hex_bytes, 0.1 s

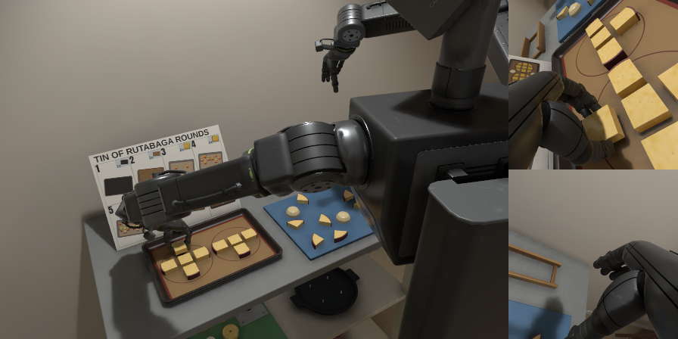R 198 352 1043, 0 100 0, -13 0 99, 81, tips 13 -10 103, 18 89 104, 3 90 105, -11 90 102, -24 88 86. L -266 749 835, 0 100 0, -82 0 -57, 31, tips 12 -18 104, 20 -60 105, 5 -62 105, -8 -36 47, -18 -35 43. Base. Camera 781, -3 51 86, 100 6 0

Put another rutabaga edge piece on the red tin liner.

800800800800800800000800800800800800800800800800800800800800800800800804808800800800CBD800800800800800800800800800800800800800800800800800800
